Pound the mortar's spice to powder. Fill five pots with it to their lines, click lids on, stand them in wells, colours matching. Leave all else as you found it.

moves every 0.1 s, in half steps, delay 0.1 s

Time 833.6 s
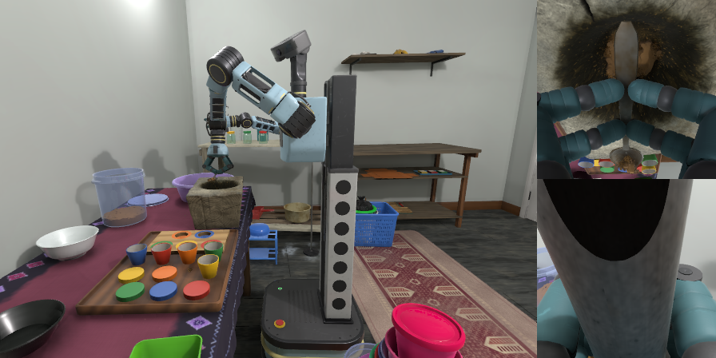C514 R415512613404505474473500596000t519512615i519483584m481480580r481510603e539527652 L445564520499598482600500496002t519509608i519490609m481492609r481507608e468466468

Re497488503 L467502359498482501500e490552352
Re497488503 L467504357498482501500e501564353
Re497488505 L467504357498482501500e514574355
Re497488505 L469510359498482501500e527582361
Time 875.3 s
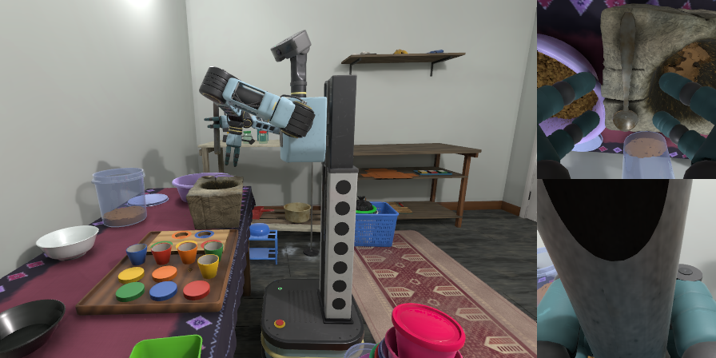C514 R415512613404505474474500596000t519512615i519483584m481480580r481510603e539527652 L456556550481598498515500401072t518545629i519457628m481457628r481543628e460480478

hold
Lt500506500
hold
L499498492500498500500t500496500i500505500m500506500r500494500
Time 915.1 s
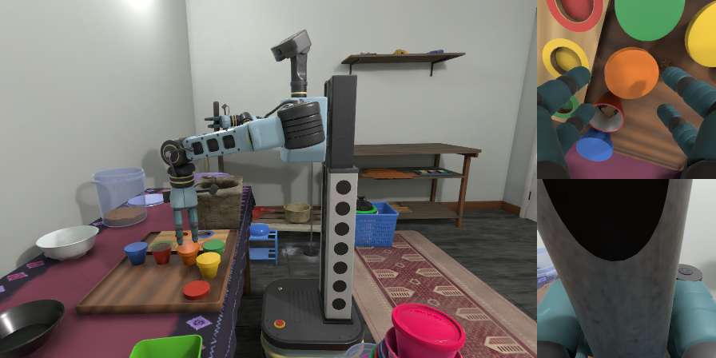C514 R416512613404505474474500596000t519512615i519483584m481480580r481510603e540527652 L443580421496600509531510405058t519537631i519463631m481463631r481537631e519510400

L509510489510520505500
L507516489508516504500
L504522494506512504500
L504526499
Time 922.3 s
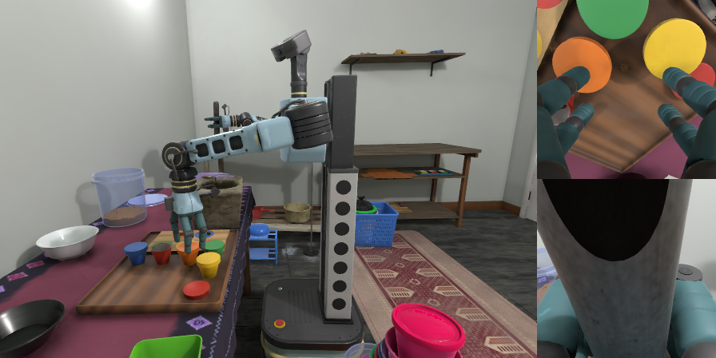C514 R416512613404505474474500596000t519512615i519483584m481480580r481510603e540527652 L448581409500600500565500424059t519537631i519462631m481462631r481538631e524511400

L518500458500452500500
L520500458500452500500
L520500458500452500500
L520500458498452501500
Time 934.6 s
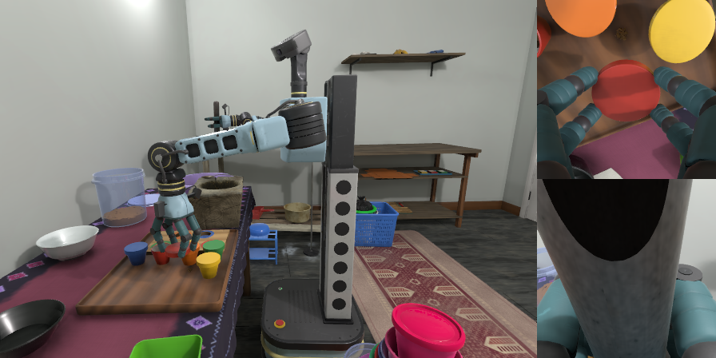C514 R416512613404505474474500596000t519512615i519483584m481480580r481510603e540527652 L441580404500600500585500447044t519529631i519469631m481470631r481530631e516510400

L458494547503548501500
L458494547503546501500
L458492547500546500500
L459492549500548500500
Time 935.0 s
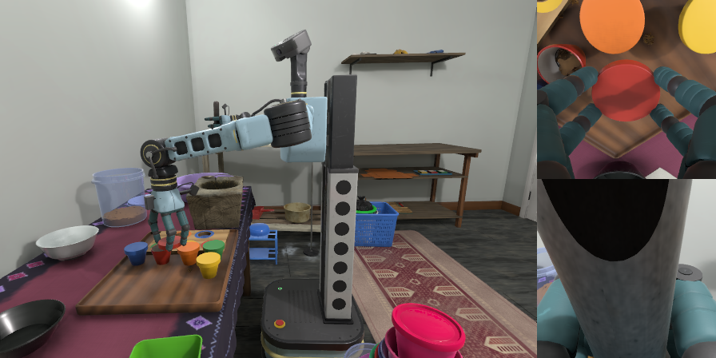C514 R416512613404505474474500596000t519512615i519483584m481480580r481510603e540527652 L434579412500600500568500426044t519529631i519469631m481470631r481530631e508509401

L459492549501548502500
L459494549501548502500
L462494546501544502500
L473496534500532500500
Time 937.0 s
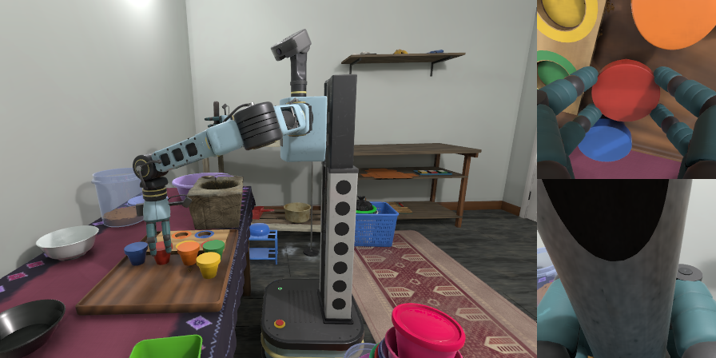C514 R416512614404505474474500596000t519512615i519483584m481480580r481510603e540526652 L424589423500600500535500406044t519529631i519469631m481470631r481530631e495510406

hold
hold
Lt500496499i501507499m501507499r501493499
Lt500499500i500501500m500499500r500501500
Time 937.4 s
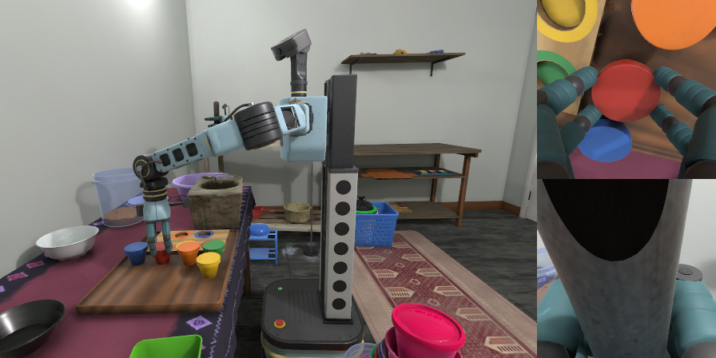C514 R416512614404505474474500596000t519512615i519483584m481480580r481510603e540526652 L424590423500600500535500406044t519529631i519469631m481470631r481530631e495510406

Lt500502500i500498500m500498500r500502500
Lt500504500i500496500m500496500r500504500
Lt500508500i500493500m500493500r500507500
Lt500508500i500493500m500493500
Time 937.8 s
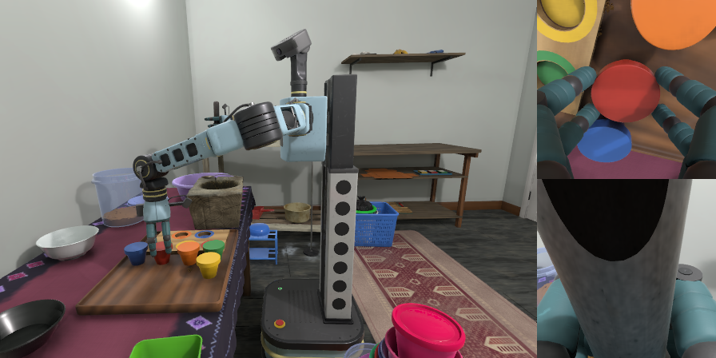C514 R416512614404505474474500596000t519512615i519483584m481480580r481510603e540526652 L424590423500600500535500406050t519532631i519467631m481467631r481532631e495510406

Lt500505500i500496500m500496500
Li500499500m500499500r500502500
Lt499500500
hold
L502484499
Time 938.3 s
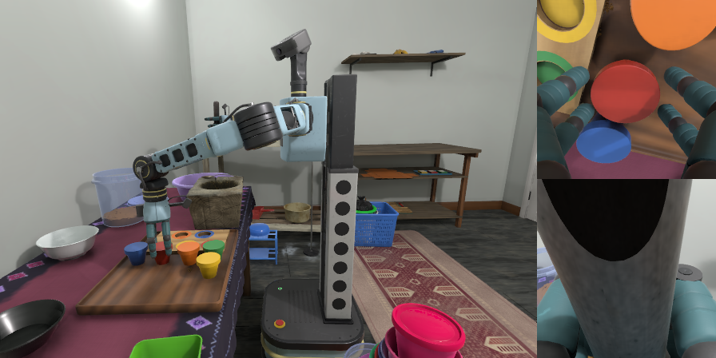C514 R416512614404505474474500596000t519512615i519483584m481480580r481510603e540526652 L424590423500600500535500406060t519538631i519462631m481462631r481537631e495510406

L502460499
L504450499
L504462499
hold
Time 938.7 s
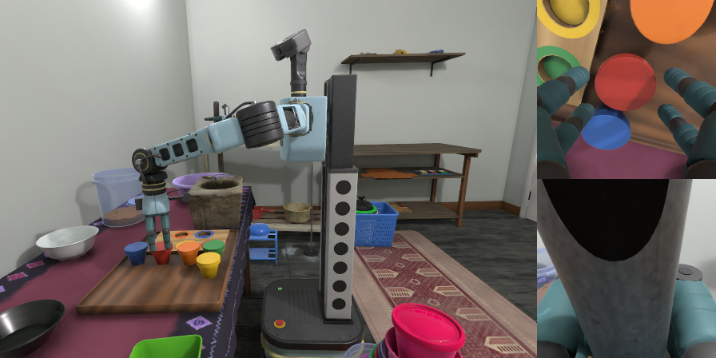C514 R416512614404505474474500596000t519512615i519483584m481480580r481510603e540526652 L424584423499600500535500406060t518538631i519462631m481462631r481538631e496509405

hold
hold
hold
L497498499t500495500i500505500m500505500r500495500
L493498498
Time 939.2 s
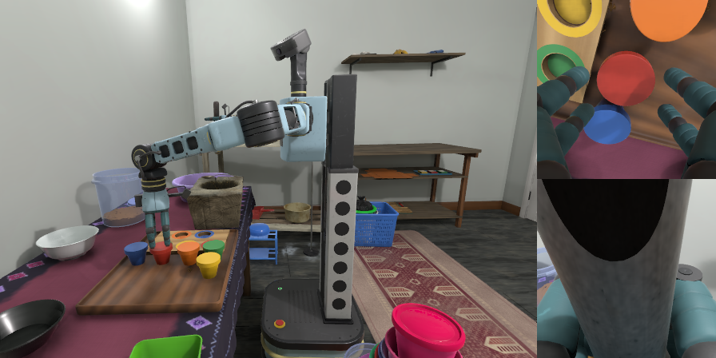C514 R416512614404505474474500596000t519512615i519483584m481480580r481510603e540526652 L424583423500600500535500406060t518538631i519462631m481462631r481537631e496509405

L489500497t500495500i500505500m500505500r500495500
Re494488506 L487500498t500495500i500505500m500505500r500495500e480494509
L487500498t500495500i500505500m500505500r500495500
L487498498500500500500t500495500i500505500m500505500r500495500
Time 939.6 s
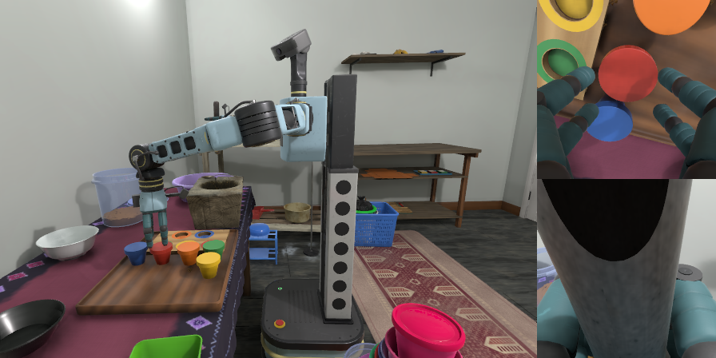C514 R416512614404505474474500596000t519512615i519483584m481480580r481510603e540526652 L421583423500600500535500406048t518532631i519468631m481468631r481532631e494509406

L485498499t500495500i500505500m500505500r500495500
L483498499t500495500i500505500m500505500r500495500
L483500499t500495500i500505500m500505500r500495500
L483498499t500495500i500505500m500506500r500495500
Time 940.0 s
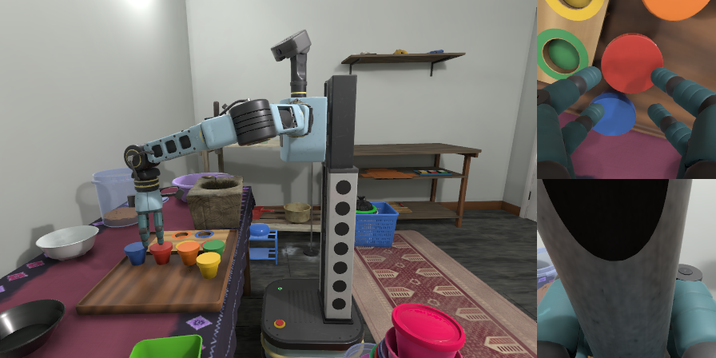C514 R416512614404505474474500596000t519512615i519483584m481480580r481510603e540526652 L418583423500600500535500406037t518526631i519473631m481473631r481527631e491508408

L482498497t500495500i500505500m500506500r500495500
L480498498t500495500i500505500m500506500r500495500
L480500498t500495500i500505500m500506500r500495500
L481500500t500495500i500505500m500506500r500495500
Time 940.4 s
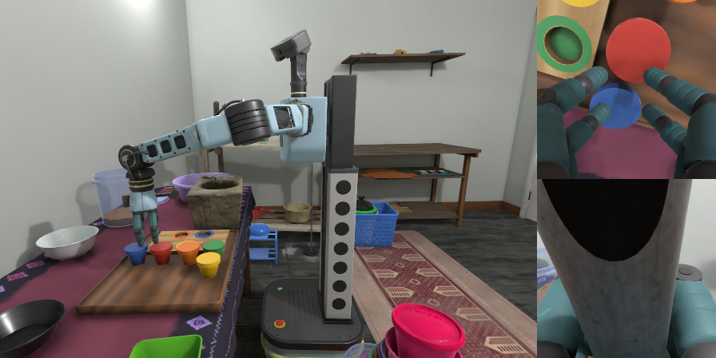C514 R416512614404505474474500596000t519512615i519483584m481480580r481510603e540526652 L415583423500600500535500406026t518520631i519478631m481479631r481521631e488509409

L481500500t500495500i500505500m500506500r500495500
L483498499t500495500i500505500m500506500r500495500
L483498499t500495500i500505500m500506500r500495500
L484498497t500495500i500505500m500506500r500495500
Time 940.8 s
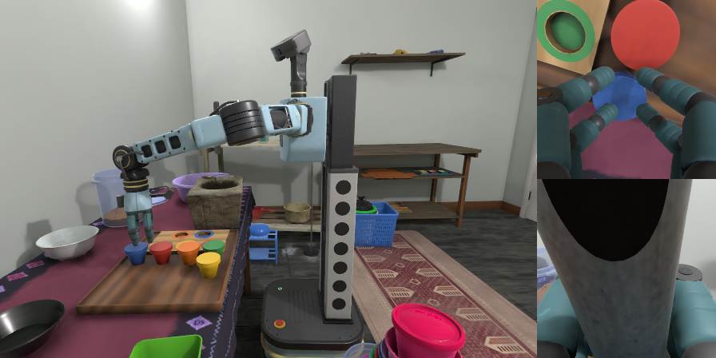C514 R416512614404505474474500596000t519512615i519483584m481480580r481510603e540526652 L411583423500600500535500406014t518514631i519484631m481486631r481516631e484509411

L485498499t500495500i500505500m500506500r500495500
L487498498t500495500i500505500m500506500r500495500
L487498498t500495500i500505500m500506500r500495500
L489502497t500495500i500505500r500495500
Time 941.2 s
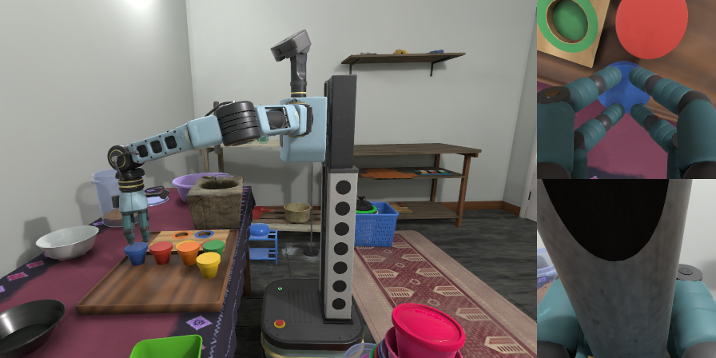C514 R416512614404505474474500596000t519512615i519483584m481480580r481510603e540526652 L408583423500600500535500406003t518508631i519489631m481492631r481510631e482509413

L493514498i500505500r500495500
L497530499t500497499i500505498m500506498r500495498
L502542499t500487493i500520490m500520489r500480490
L504544499t500492496i500512494m500512494r500488494
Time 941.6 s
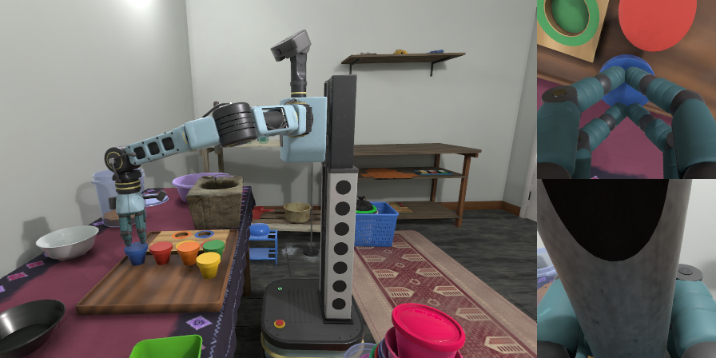C514 R416512614404505474474500596000t519512615i519483584m481480580r481510603e540526652 L407586423500600500535500406000t518505631i519492631m481495632r481507632e480511414

L505534496t500496499i500505498m500506498r500494498
Lt500487493i500520489m500521488r500479489
L503532495t500477485i500534475m500534474r500466475
L503528495t500472480i500540466m500540465r500459466
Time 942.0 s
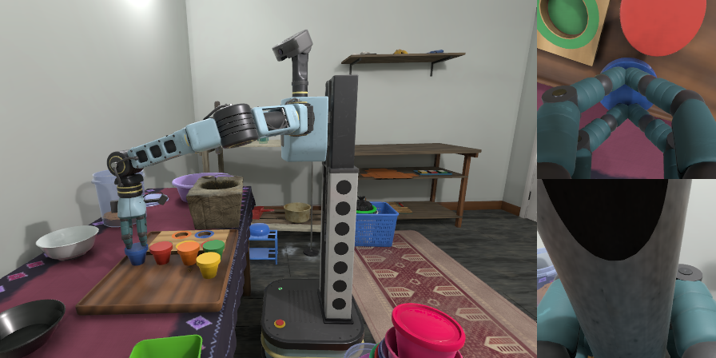C514 R417512614404504474474500596000t519512615i519483584m481480580r481510603e540526652 L407587424499600500535500406000t518504630i519493631m481496631r481507631e480511415

L503504495
L508480493e508482491
L538474494
L574472495i500539467
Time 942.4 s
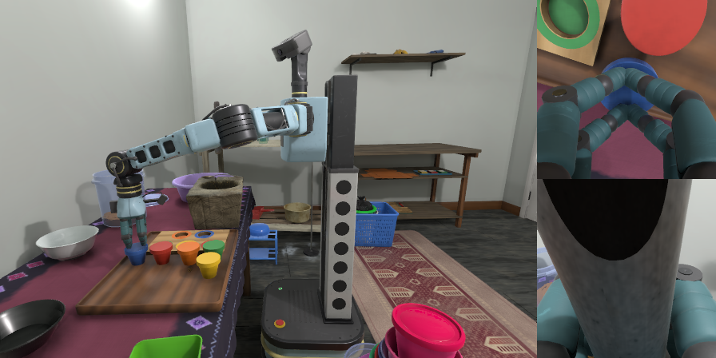C514 R415512614404505474474500596000t519512615i519483584m481480580r481510603e540526652 L407587423500600500535500406000t518503630i519494630m481497630r481506630e481510413

L598480498t501473481
L600492497
L570512496
L539528498
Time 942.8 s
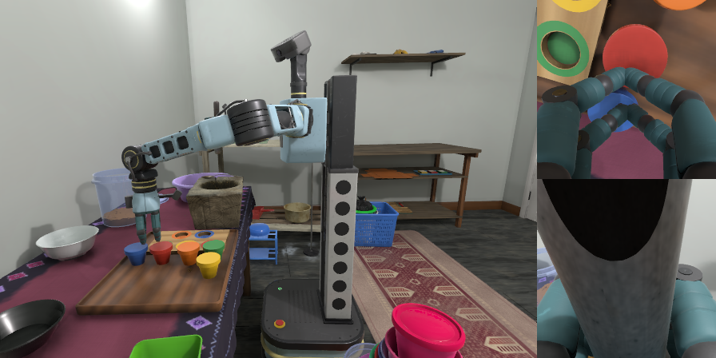C514 R416512614404505474474500596000t519512615i519483584m481480580r481510603e540526652 L421584423499600500535500406000t519503630i519494630m481497630r481506630e495509406

L514540498t500473481
L506540498t500478485i500533475m500533474r500466475
L506532498t500484490i500526483m500526482r500474483
Lt500476483i500536471m500536469r500464470
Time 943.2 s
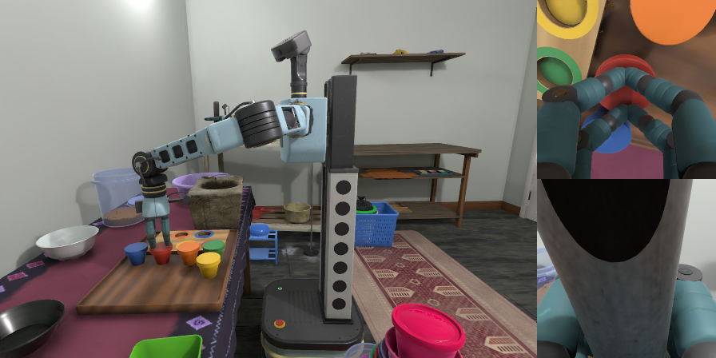C514 R416512614404505474474500596000t519512615i519483584m481480580r481510603e540526652 L423587423499600500535500406000t519503630i519494630m481497630r481506630e495510406

Lt500474481i500538468m500538466r500461467
L504526494t500473481
L505502496
L505480496i500538468m500538466
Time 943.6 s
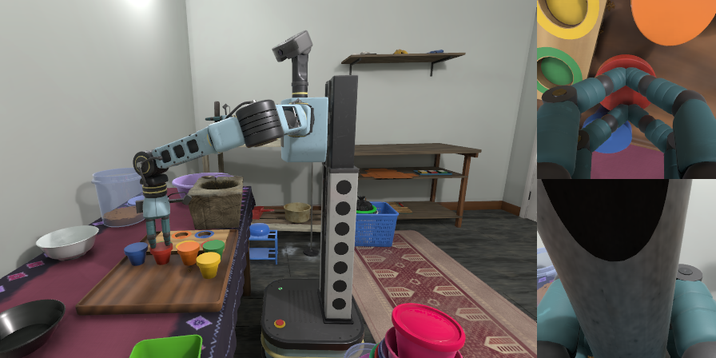C514 R416512614404505474474500596000t519512615i519483584m481480580r481510603e540526652 L423587423499600500535500406000t519504629i519495630m481497630r481506630e495510406

L505474496t500473481
hold
hold
hold
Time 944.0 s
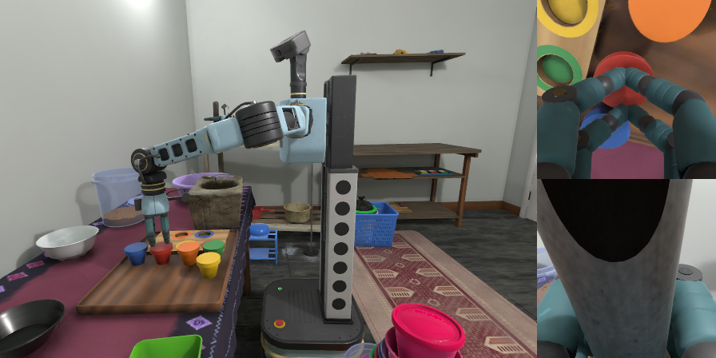C514 R416512613404505474474500596000t519512615i519483584m481480580r481510603e540527652 L424584423500600500535500406000t518503629i519494630m481497630r481506630e496509405

hold
hold
hold
Lt500478486i500532475m500532474r500467475
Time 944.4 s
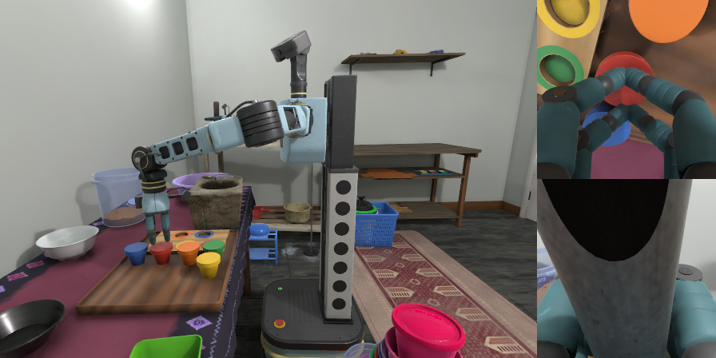C514 R416512614404505474474500596000t519512615i519483584m481480580r481510603e540526652 L424584423500600500535500406000t518503629i519494630m481497630r481506630e496509405

Lt500484490i500525483m500525482r500475483
L503500497t500491494i500516490m500516489r500483490
L503500497t500497498i500506496m500507496r500493496
Lt500501500i500500499m500500499r500499499
Lt500501500r500499499
Lr500499499
hold
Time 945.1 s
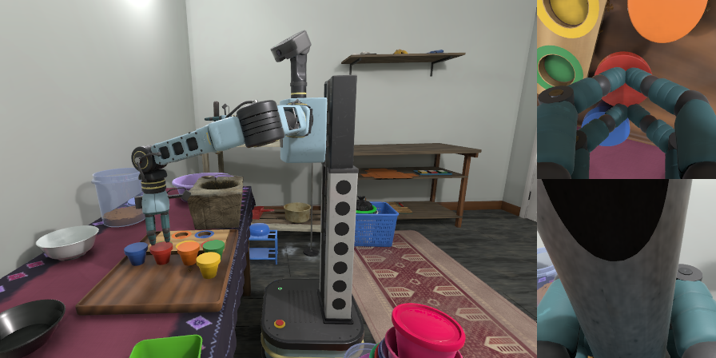C514 R416512614404505474474500596000t519512615i519483584m481480580r481510603e540526652 L424584423500600500535500406000t518506630i519492630m481494630r481508630e496509405

L522498497t500503501i500497501m500497501r500502501
L559496496r500502501
L592494491
L611494492t500500501i500499501m500500501r500500501
L596504492i500501500m500501500r500499500
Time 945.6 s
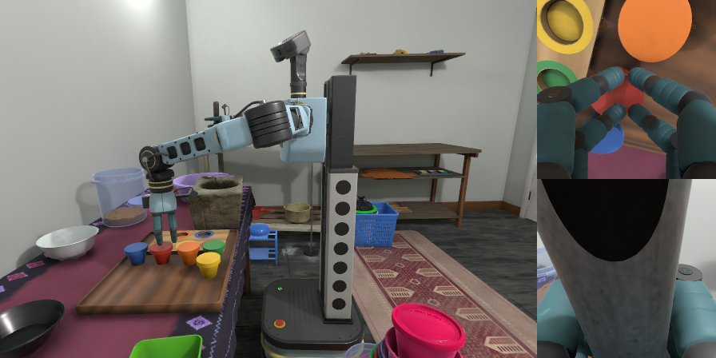C514 R416512614404505474474500596000t519512615i519483584m481480580r481510603e540526652 L433584422500600500535500406003t518509631i519490630m481492631r481510631e508510401

L566522496t500498500i500502500m500502500r500498500
L532536496t500497498i500505498m500506497r500494497
L512544498t500486492i500522488m500523486r500477487
L506538498t500477484i500534474m500535472r500465473
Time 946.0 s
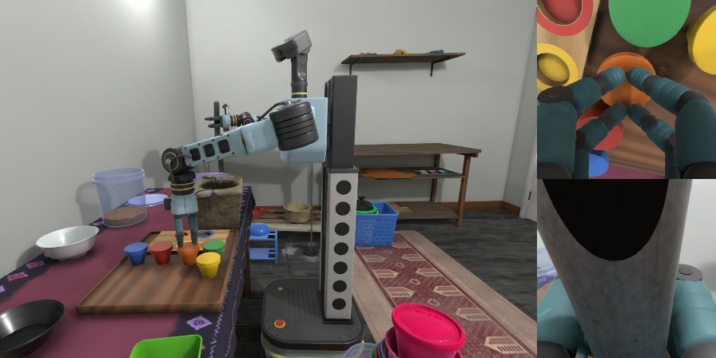C514 R416512614404505474474500596000t519512615i519483584m481480580r481510603e540526652 L443587422500600500535500406000t518507630i519492630m481494630r481507630e514511400

Lt500475483i500536470m500537468r500463469
Li500535471m500536469
Li500534472m500536470
L506512494
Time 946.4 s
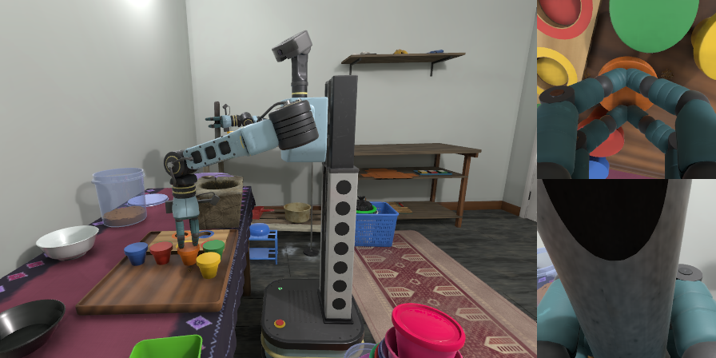C514 R416512614404505474474500596000t519512615i519483584m481480580r481510603e540526652 L443588422499600500535500406000t518504628i519495628m481496629r481506629e513511400

L506486494i500535472r500463470
L524472496
L557470501m500537470
L585476508
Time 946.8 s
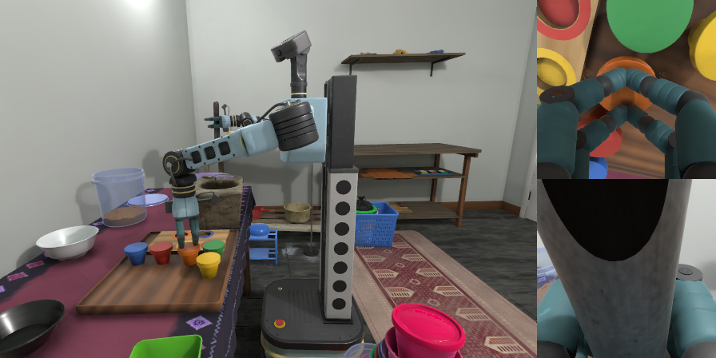C514 R415512613404505474474500596000t519512615i519483584m481480580r481510603e540526652 L444586422500600500535500406000t518504628i519495628m481496629r481505629e518511400

L598488510m500537469e589504503
L583504509r500463470e573506504
L552522504
L523536501
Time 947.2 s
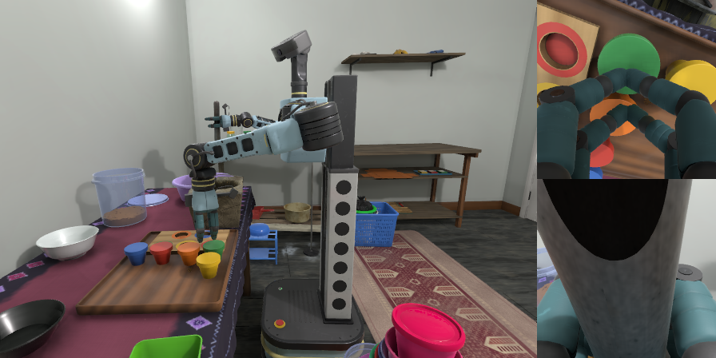C514 R416512614404505474474500596000t519512615i519483584m481480580r481510603e540526652 L459584423499600500535500406000t518504628i519495628m481496629r481506629e530511400

L510542499t500481488i500529479m500531476r500469477
L504536499t500487493i500521486m500523484r500477485
L506528498t500486492i500522485m500524483r500475484
Lt500477484i500534472m500535469r500464470
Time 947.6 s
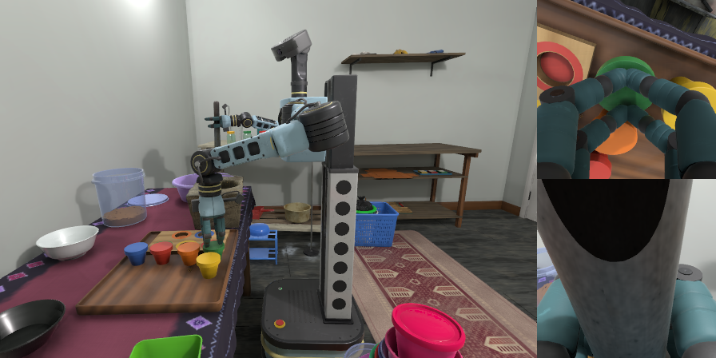C514 R416512614404505474474500596000t519512615i519483584m481480580r481510603e540526652 L460588424499600499535500406000t518505628i519495628m481497629r481506629e530511400

Lm500535470
L503512497
L503486497t500476485i500535473m500536471r500463471
L503472478
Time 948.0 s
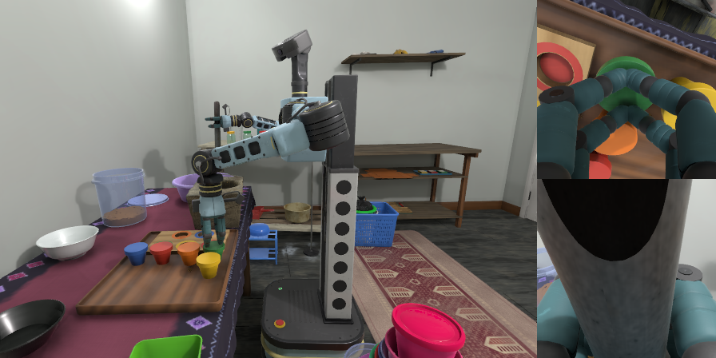C514 R416512614404505474474500596000t519512615i519483584m481480580r481510603e540526652 L460588424499600499535500406000t518504628i519495628m481497628r481506629e530511400

L505470444i500535472m500536470
L506476414r500463470e531504505
L505488399
L503504411t500476484
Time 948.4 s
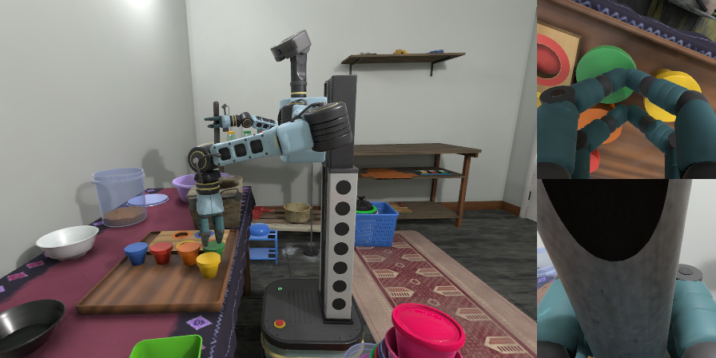C514 R416512614404505474474500596000t519512615i519483584m481480580r481510603e540526652 L460584415500600500535500406000t518504628i519495629m481497629r481506629e534512401

L502522441
L503536470
L503542491t500481488i500529478m500531476r500469477
L503536497t500487492i500522486m500523484r500476485
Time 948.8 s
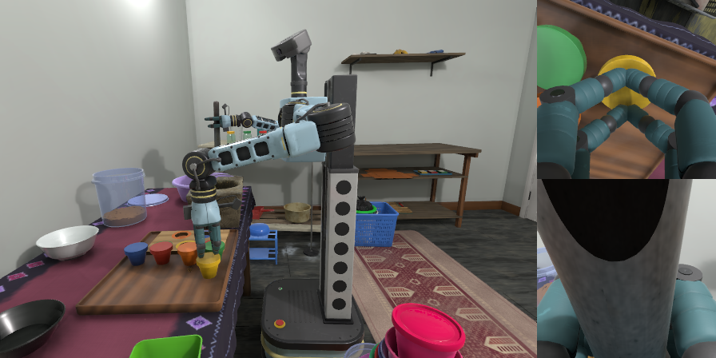C514 R416512613404505474474500596000t519512615i519483584m481480580r481510603e540526652 L460587406500600501535501406000t518504628i519495629m481497629r481506629e534511401

Lt500486492i500523485m500524483r500475484
Lt500477484i500534472m500535470r500464470
hold
L503512497
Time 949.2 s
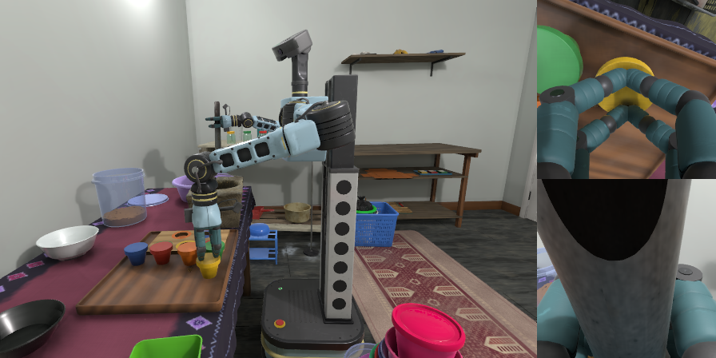C514 R416512614404505474474500596000t519512615i519483584m481480580r481510603e540526652 L460588406499600499535500406000t518504628i519495628m481497629r481506629e533511401

L503486497t500476484i500535472m500536470r500463470
L503474497
L503472497
hold
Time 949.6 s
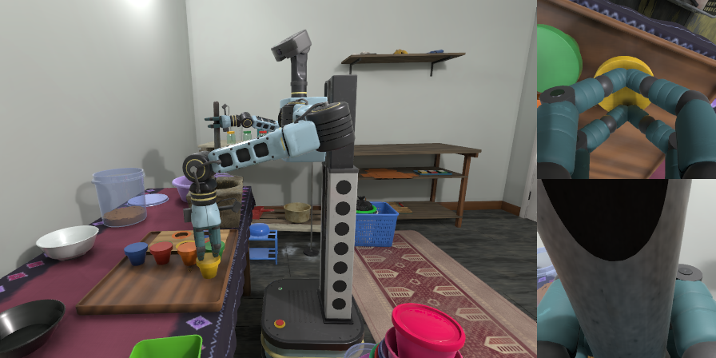C514 R415512613404505474474499596000t519512615i519483584m481480580r481510603e540526652 L460586405500600500535500406000t518504628i519495628m481497629r481506629e535511401

hold
hold
hold
hold
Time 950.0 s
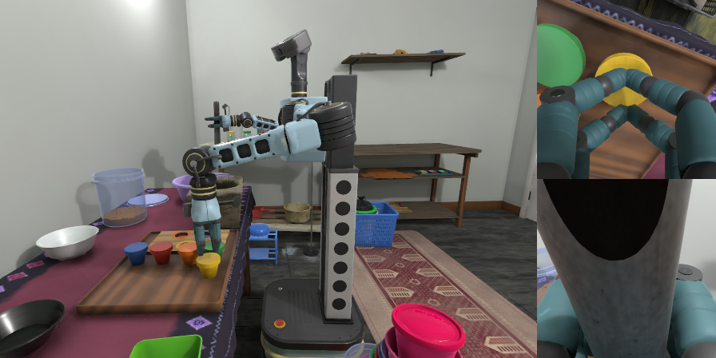C514 R416512614404505474474500596000t519512615i519483584m481480580r481510603e540526652 L460584405500600500535500406000t518504628i519495628m481497629r481506629e535511401

Lt500479486i500532475m500533473r500466474
L504498499500492500500t500484490i500527480m500528478r500471479
L504496499500480500500t500504499i500505495m500505494r500494494
L502494499500468500500t500527503i500476503m500474502r500523502e498508501
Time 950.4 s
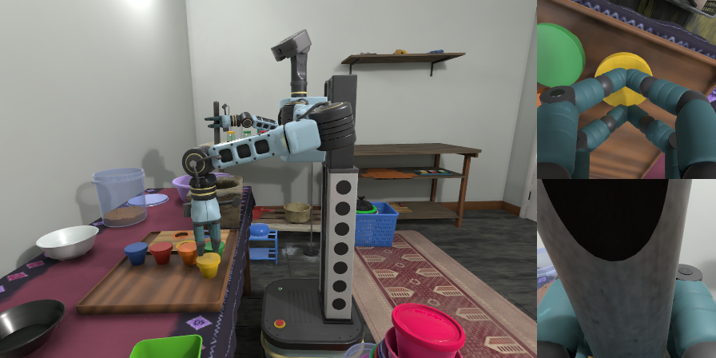C514 R416512614404505474474500596000t519512615i519483584m481480580r481510603e540526652 L460584405500600500537500407000t518505628i519495628m481496629r481506629e535511401

L502492499500460500500t500534503i500464503m500463502r500535502
L502492499500456500500t500530503i500466504r500533503
L504490499501456502500t500515500i500479501m500479501r500521501
L504490499501456502500r500508500
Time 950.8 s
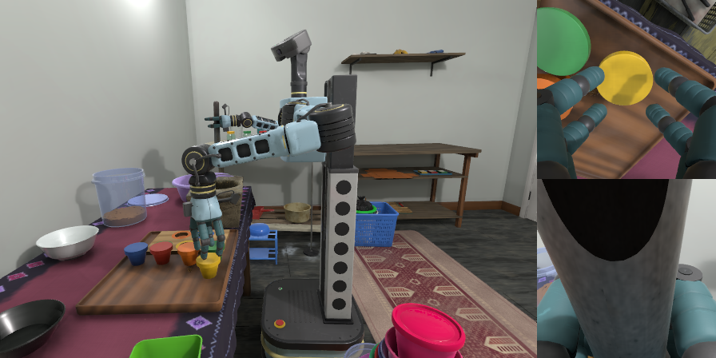C514 R416512614404505474474500596000t519512615i519483584m481480580r481510603e540526652 L460583406500600500557500418056t518537631i519465632m481465631r481535631e535512401

L504490499500456500500i500498500m500498500
L501492497500458500500
L501492497500458500500t501499500r500499500
L501492497500458500500m500501500
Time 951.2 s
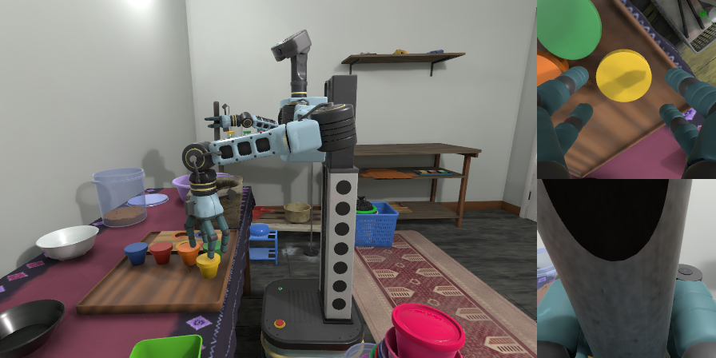C514 R416512614404505474474500596000t519512615i519483584m481480580r481510603e540526652 L460581405500600500575500434062t518539631i519461631m481461631r481539631e536512401

L504492499500456500500
L504490499500456500500t500499500i500501500
L504490499501456502500m500501500r500499500e503506501
L502492499501464502500e503510501
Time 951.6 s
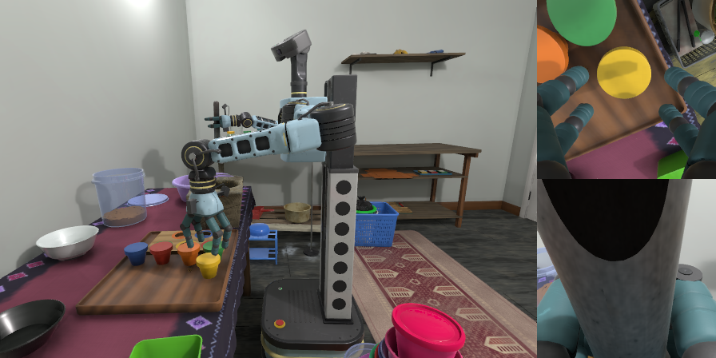C514 R416512614404505474474500596000t519512615i519483584m481480580r481510603e540526652 L460580405500600500589500455061t519538631i519461631m481461631r481539631e536512401

Le498508501
hold
hold
hold
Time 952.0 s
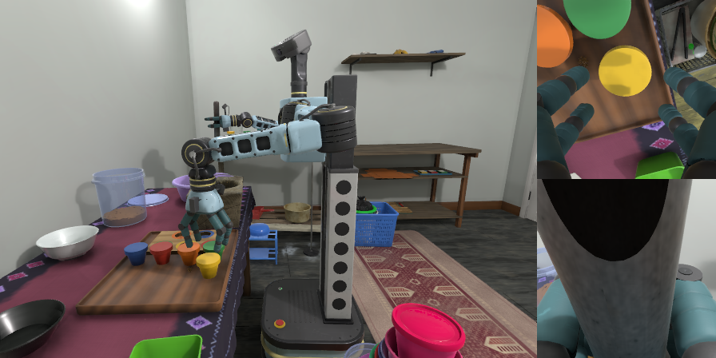C514 R416512614404505474474500596000t519512615i519483584m481480580r481510603e540526652 L460579406500600500594500466060t519538631i519462631m481462631r481538631e536513401

L503522497
L503544497
L505560496
L503562497
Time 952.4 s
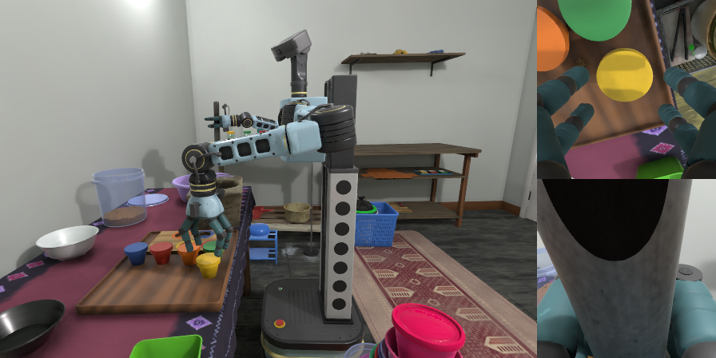C514 R416512614404505474474500596000t519512615i519483584m481480580r481510603e540526652 L460585405500600500594500466060t519538631i519462631m481462631r481538631e535512401

L504546499
L504524499
hold
hold
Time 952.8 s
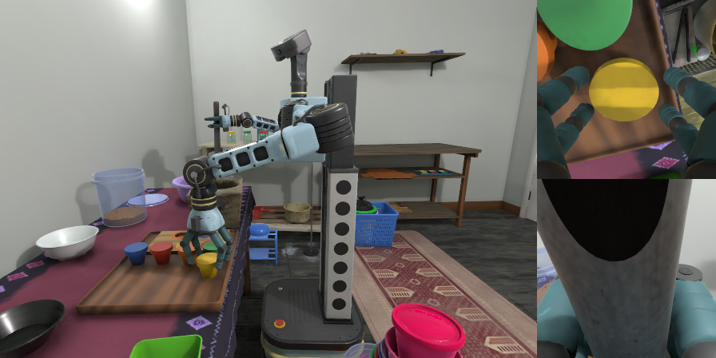C514 R416512613404505474474500596000t519512615i519483584m481480580r481510603e540526652 L460590405500600500594500466060t519538631i519462631m481462631r481538631e534512401

hold
hold
Lt500488500i500512500m500512500r500488500
hold
Lt500488500i500512500m500512500r500488500
